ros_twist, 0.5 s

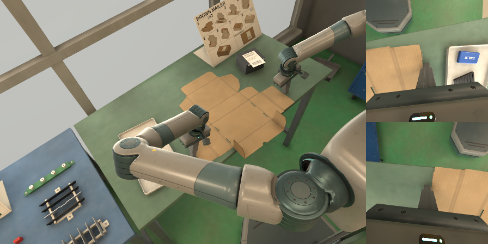R 553 -318 864, 1 -21 -98, -6 98 -21, 0. L 518 277 864, -2 21 -98, -6 98 21, 0. Base. Camera 21 477 1869, 55 -21 -81, -51 -85 -13

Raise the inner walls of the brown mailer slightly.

right_twist: {linear: {x: 0.000, y: 0.015, z: 0.022}, angular: {x: -0.09, y: -0.01, z: -0.01}}
right_gripper: {position: 0.000}
left_twist: {linear: {x: 0.003, y: -0.015, z: 0.023}, angular: {x: 0.12, y: 0.00, z: -0.01}}
left_gripper: {position: 0.000}
cmd_vel: {linear: {x: 0.000, y: 0.000}, angular: {z: 0.000}}
